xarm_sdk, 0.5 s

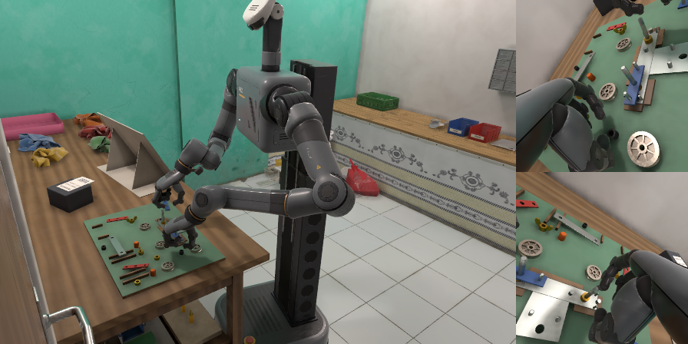R 412 -21 855, 0 3 -100, 100 -4 0, 13, tips 17 26 108, 26 67 109, 6 43 74, -13 41 66. L 415 184 815, 0 1 -100, -85 52 0, 10, tips 17 -28 107, 26 -66 109, 6 -43 75, -13 -41 67. Base. Camera 569 1180 1511, -35 -85 -40, -93 37 3
right.set_servo_cartesian([411.8, -21.5, 854.8, -180.0, -1.5, 87.6])
right.set_gripper_position(115)
right.move_thumb(16.9, 25.7, 107.7)
right.move_index(25.8, 67.0, 108.7)
right.move_middle(5.6, 43.4, 74.2)
right.move_ring(-13.1, 40.5, 66.4)
left.set_servo_cartesian([415.4, 184.0, 815.3, -180.0, 0.4, -121.3])
left.set_gripper_position(93)
left.move_thumb(17.3, -27.5, 107.1)
left.move_index(25.6, -65.5, 109.1)
left.move_middle(5.6, -43.5, 74.7)
left.move_ring(-13.1, -40.6, 66.5)
base.move(0.0, 0.0, 0.0)

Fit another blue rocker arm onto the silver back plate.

right.set_servo_cartesian([409.8, -132.0, 839.1, -180.1, -0.2, 81.4])
right.move_thumb(17.3, 25.8, 107.7)
right.move_index(26.1, 67.1, 108.7)
right.move_middle(5.6, 43.5, 74.1)
right.move_ring(-13.3, 40.4, 65.9)
left.set_servo_cartesian([415.3, 184.1, 814.9, -180.0, 0.4, -121.4])
left.set_gripper_position(98)
left.move_index(26.1, -65.6, 109.2)
left.move_middle(5.6, -43.5, 74.8)
left.move_ring(-13.3, -40.6, 66.1)
